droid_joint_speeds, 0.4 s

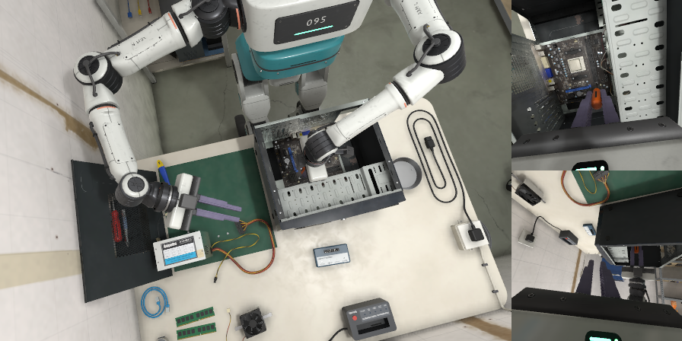R joints 80 77 -80 87 141 -60 -70, 531 -305 1019, 36 77 -53, -91 42 0, 16. L joints 107 -6 -123 81 -65 61 162, 433 -59 854, 0 0 -100, 100 -5 0, 20. Torso joints 346. Base. Camera 609 -260 1802, -22 5 -97, 25 97 -1

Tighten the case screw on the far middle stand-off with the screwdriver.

[0.00, 0.00, 0.00, 0.00, 0.00, 0.00, 0.00, 0.88, -0.12, 0.06, 0.13, 0.00, -0.18, 0.10, -1.27, 1.00, 0.000, 0.000, 0.000, 0.000]
